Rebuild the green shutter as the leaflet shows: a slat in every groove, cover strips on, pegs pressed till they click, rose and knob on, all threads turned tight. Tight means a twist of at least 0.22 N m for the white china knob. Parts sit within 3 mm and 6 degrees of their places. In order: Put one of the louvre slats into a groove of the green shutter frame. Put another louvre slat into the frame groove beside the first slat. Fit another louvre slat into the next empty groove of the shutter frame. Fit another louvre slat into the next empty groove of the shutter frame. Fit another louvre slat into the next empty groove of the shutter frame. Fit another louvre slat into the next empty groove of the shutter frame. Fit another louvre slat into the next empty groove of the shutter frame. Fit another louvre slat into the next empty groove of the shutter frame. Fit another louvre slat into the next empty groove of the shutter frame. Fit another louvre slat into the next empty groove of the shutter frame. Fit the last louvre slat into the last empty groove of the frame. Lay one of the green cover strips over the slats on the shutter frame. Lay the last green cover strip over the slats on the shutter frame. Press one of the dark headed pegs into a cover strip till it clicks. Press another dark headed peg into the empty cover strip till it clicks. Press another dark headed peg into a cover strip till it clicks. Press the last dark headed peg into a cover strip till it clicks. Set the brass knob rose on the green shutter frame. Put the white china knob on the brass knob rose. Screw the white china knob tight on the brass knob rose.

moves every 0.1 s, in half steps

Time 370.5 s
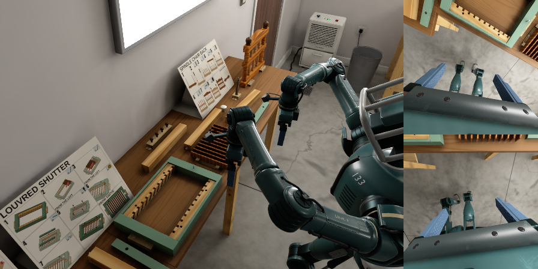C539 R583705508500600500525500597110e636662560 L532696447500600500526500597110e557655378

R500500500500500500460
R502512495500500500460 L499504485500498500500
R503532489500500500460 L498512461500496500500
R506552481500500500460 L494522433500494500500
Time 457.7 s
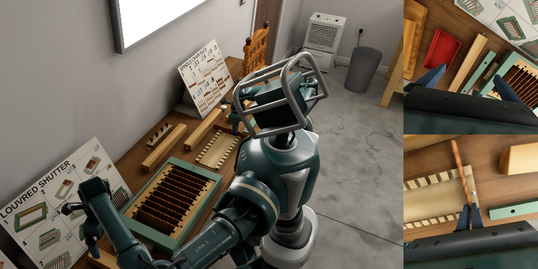C539 R549760581501600501546499589006e622691573 L434724402500600500521500598110e482681345

hold
hold
R500474500
R499444498
R494422489498500501500
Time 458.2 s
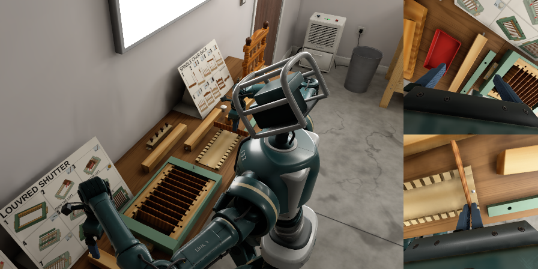C539 R549755581501600501546499589006e623691572 L434724402500600500521500598110e482681345

R485414476
R470436450494500501500
R453464423490500503500
R446486409491500505500
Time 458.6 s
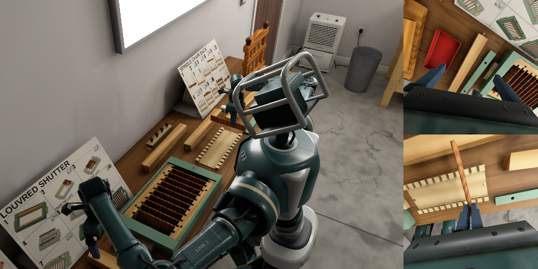C539 R543741571499600497546503589006e618689574 L434724402500600500521500598110e482681345

R443498404489500506500
R441502404489500506500e439472521
R441502404489500506500e434470521
R442500406490500507500e427468516
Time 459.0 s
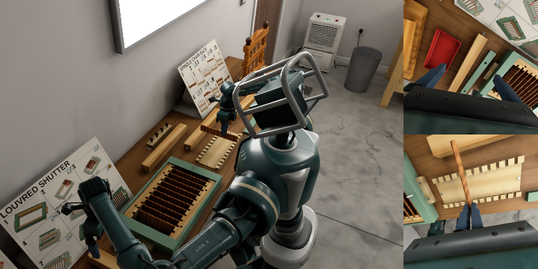C539 R531740550496599490546511588006e604683579 L434724402500600500521500598110e482681345

R441502404488500506500e419476513
R441502404489500506500e410476509
R441502404489500506500e404478503
R441502404490500507500e402480495
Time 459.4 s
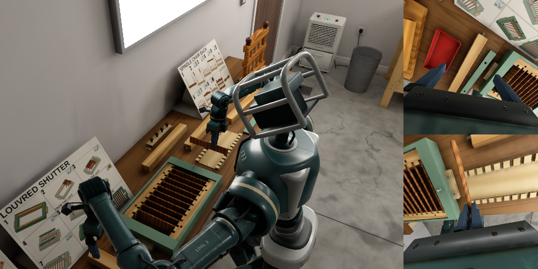C539 R519741529492598483545519587006e585677580 L434724402500600500521500598110e482681345

R439502405489500508500e404484489
R439500405489500508500e402488481
R438500404489500506500e399492476
R439502405489500506500e402496468
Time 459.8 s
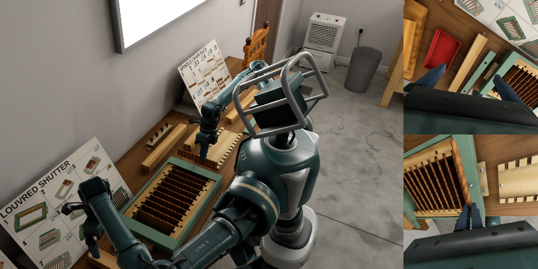C539 R507741508488596476544527585006e563674576 L434724402500600500521500598110e482681345

R441502404489500506500e405498461
R441500404490500507500e409500455
R439500405489500508500e416504451
R438500406489502508500
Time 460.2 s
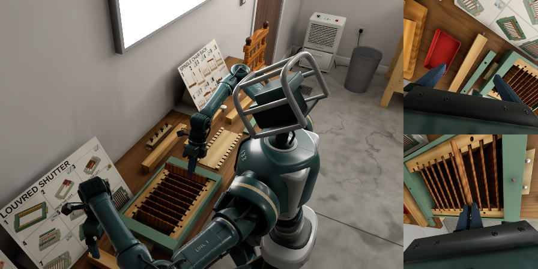C539 R495741487485594469543535583006e543674566 L434724402500600500521500598110e482681345

R439500405490502507500
R439500405490500507500
R439500405489500506500
R439500405489500506500e439514430
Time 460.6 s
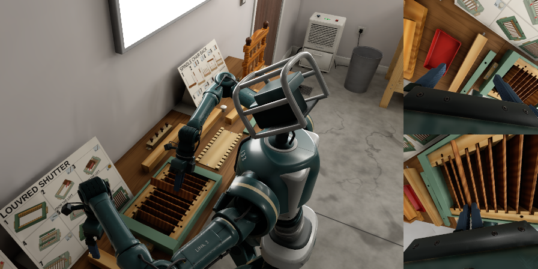C539 R482741466481591462542542580006e527677552 L434724402500600500521500598110e482681345

R441504409490500507500e447510428
R448522421494502510500e457518435
R455540435496504509500
R470546459497502508500
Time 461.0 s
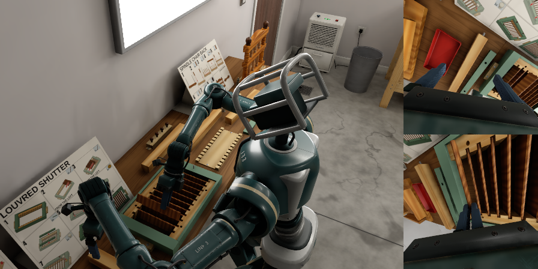C539 R472746448477588458541548577006e517681537 L434724402500600500521500598110e482682345

R484544482501502506500
R493528495
hold
hold
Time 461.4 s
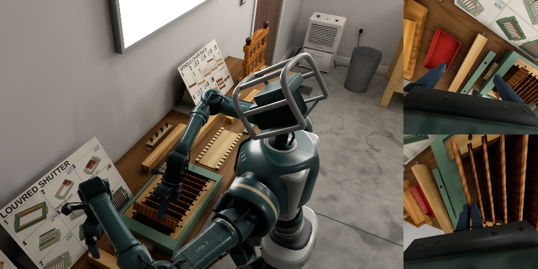C539 R470752445474587458540549577006e515685533 L434724402500600500521500598110e482682345

R499500503
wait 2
R498508496
R498514492
R497518490
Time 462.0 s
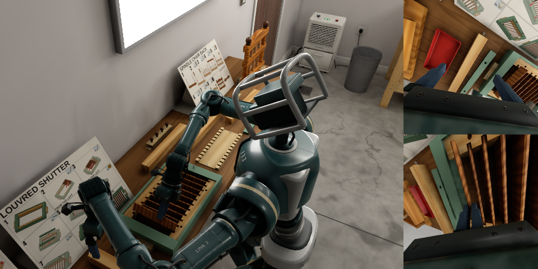C539 R470753445474587458540549577006e515685532 L434724402500600500521500598110e482682345

R497518490
R494522489498498496500
R492526489497496495500
R489528488
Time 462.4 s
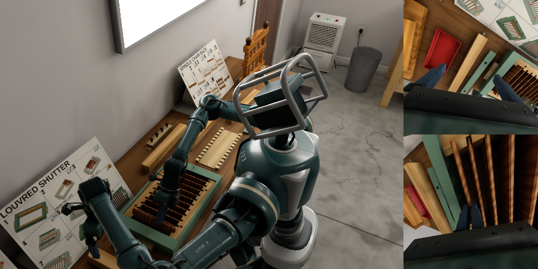C539 R468758442476587457540549577006e514690530 L434724402500600500521500598110e482682345

R492528489499498498500
R494518492
hold
hold
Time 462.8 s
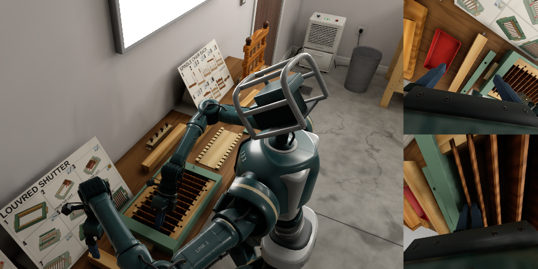C539 R467762440477587456540549577006e513693528 L434724402500600500521500598110e482682345

hold
R500502500500500500510
R500502500500500500507
R500500500
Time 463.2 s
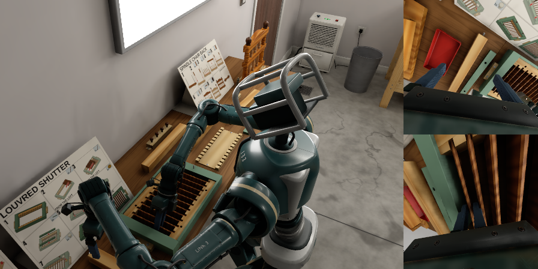C539 R467762440477587456540549577013e513693528 L434724402500600500521500598110e482682345

hold
L503502501500496500460
L504504503500486500460
L505506502500476500460
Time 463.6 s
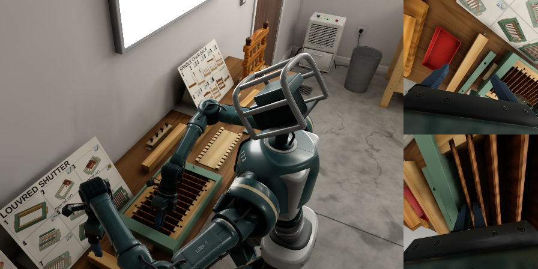C539 R467762440477587456540549577013e513693528 L434724402500600500514500599093e482682345

L508508503500470500460
R502486504 L511510503500464500460
R505464509 L511510503500462500460
R507440514 L511510503500464500467
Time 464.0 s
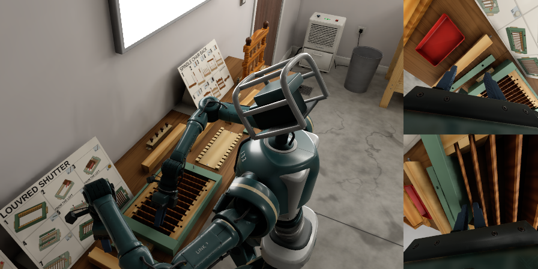C539 R468757442477587456540549577013e514691529 L437726403500600500487500599057e483683344

R509418518 L511510503500464500500e504496495
R515412528502500499500 L511510503500462500500
R523420544504502498500 L511510503500462500500
R530442566504504495500 L511512503502462499500
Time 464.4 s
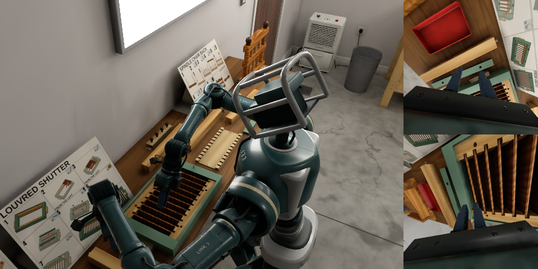C539 R472739450477588458541548577013e517680537 L439729404500600500460500592038e483683343

R537468584506504495500 L512508505502462499500
R541486596508504494500 L512508505500462500500
R542492598510504493500e555480566 L512510505500462500500
R542494598510504493500e559480562 L511512503500462500500
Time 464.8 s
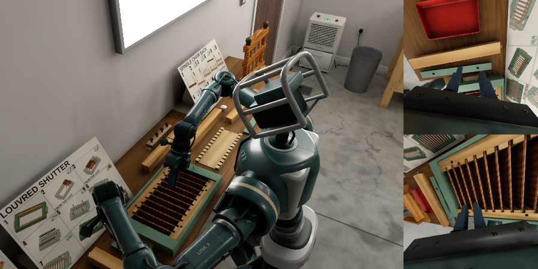C539 R480735470480591464546541579013e528675552 L442731405500600501435500576038e484683343

R543494599510506493500e567484564 L512512501500462500500
R543492599510506493500 L511510503500462500500
R543492599510504493500 L512508505500462500500
R540492599510504493500 L511510503500464500500
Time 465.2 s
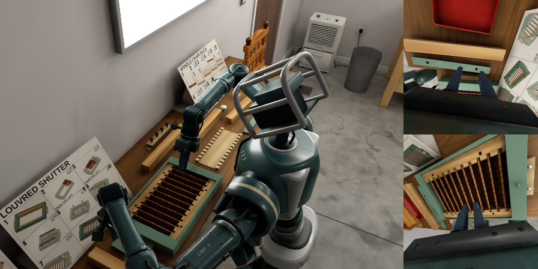C539 R489733492483594471551534579013e543672565 L444733406500600500416500554038e485684342

R543492599510506493500 L511510503500462500500
R543492599510506493500e579496538 L511510503500462500500
R543492599508504494500e580496533 L511510503500462500500
R543492599510504493500e581502530 L511510503500462500500
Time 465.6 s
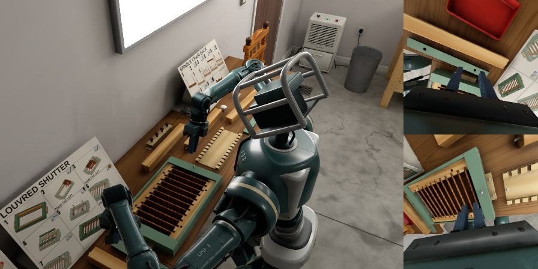C539 R497732511486596477555527579013e560672574 L446735406500600500405500532038e485685342

R543492599510506493500e577504523 L511510503500462500500
R540492599510506493500e575504517 L511510503502462499500
R540490599510504493500 L511510503502464499500
R543490599510504493500 L511510503500464500500
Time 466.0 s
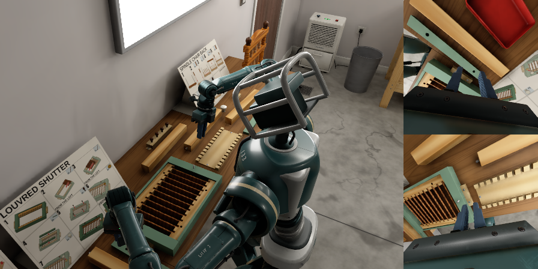C539 R507729536490598484559518579013e577673579 L449738407500600500400500500038e486685341

R543490599510506493500 L511510503500462500500
R543490599511506494500 L512510505500462500500
R542490598511506494500 L511510503500462500500
R543490599510506493500 L511510503500462500500
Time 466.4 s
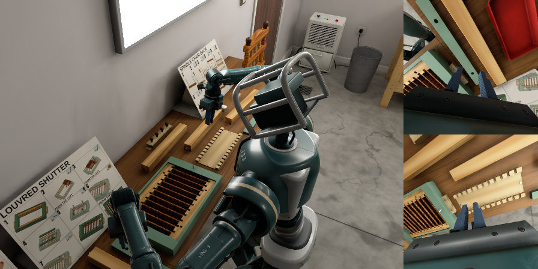C539 R516727558494599492563510577013e591677580 L451740408500600500404500471038e486686341

R542490598510504493500e546506497 L511510503500462500500
R541490596510504493500e538504496 L511510503500462500500
R538490591508506494500e529506496 L511510503500462500500
R534492577508504494500 L511510503500464500500
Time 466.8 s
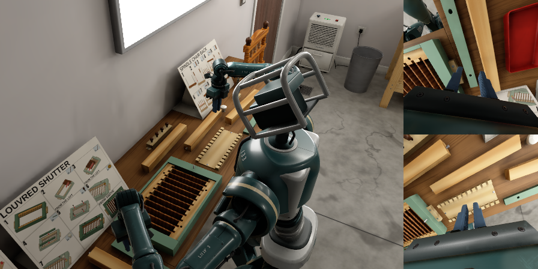C539 R525725578498600497566503575013e599679579 L454742409500600500417500445038e486686341

R525494557507502496500 L511510503500464500500
R514496536 L511510503500462500500
R506498515502502499500 L511510503500462500500e503496501
L511514503500464500500e502494499
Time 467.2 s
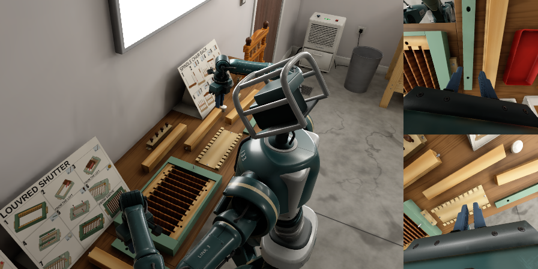C539 R528724585500600500567500574013e602680579 L456744410500600500435500424038e486686341

L511520503500466500500
L508532503502472499500
L505542502500484500500
R500500500 L503536501500494500500
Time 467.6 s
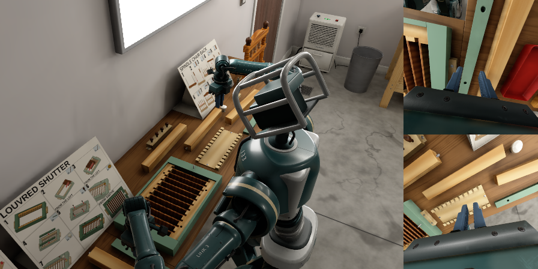C539 R528724585500600500567500574013e601680579 L458752410500600500449500414038e486687341

L500516500
hold
L500500500
hold
L500510500
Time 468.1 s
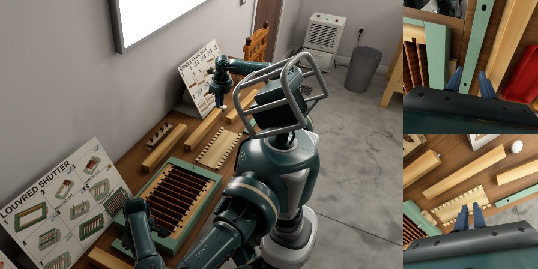C539 R528724585500600500567500574013e601680579 L458753410500600500449500414038e486687341

L501526502
L501536502
L501538502
L500536500
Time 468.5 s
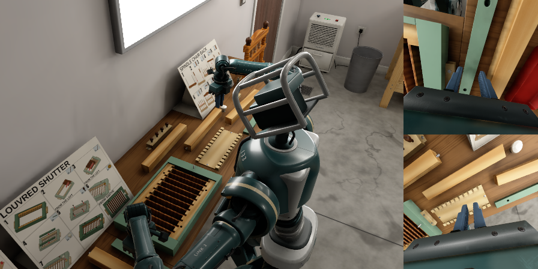C539 R528724585500600500567500574013e601680579 L458760410500600500449500414038e485688342

L500532500
L500522500
L500510500
hold
